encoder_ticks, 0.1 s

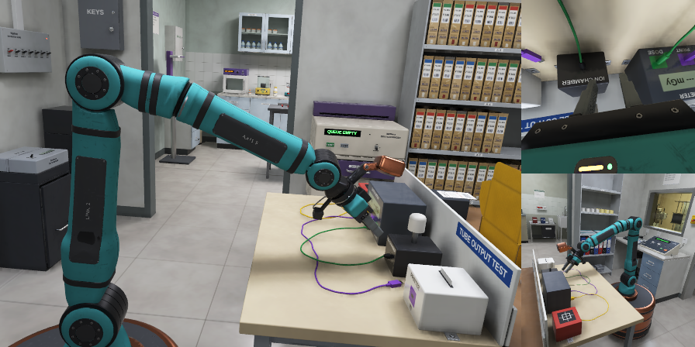R joints -8 -1 115 14 22 -18, 768 116 91, 68 18 -71, -26 97 0, 38. Camera 512 -887 484, -5 97 -26, 100 6 5
1960,2041,3354,2206,2296,1842,38

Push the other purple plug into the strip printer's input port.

2056,2041,3356,2430,2352,1528,38
